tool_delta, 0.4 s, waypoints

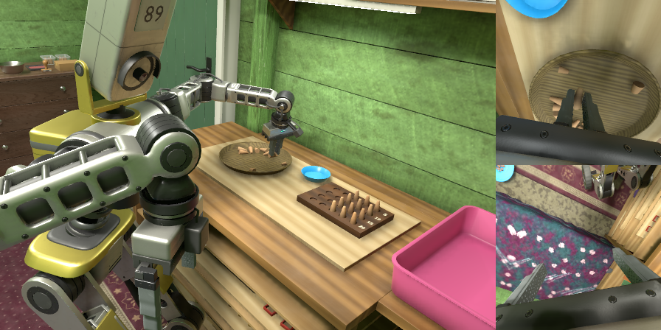R -79 382 399, 0 100 0, 23 0 97, 110. L 132 563 1296, -6 97 22, -86 6 -50, 15. Base. Camera 636, 3 43 90, 100 -6 0

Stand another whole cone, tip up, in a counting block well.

R500500500 L605470469515565479496 B500500500
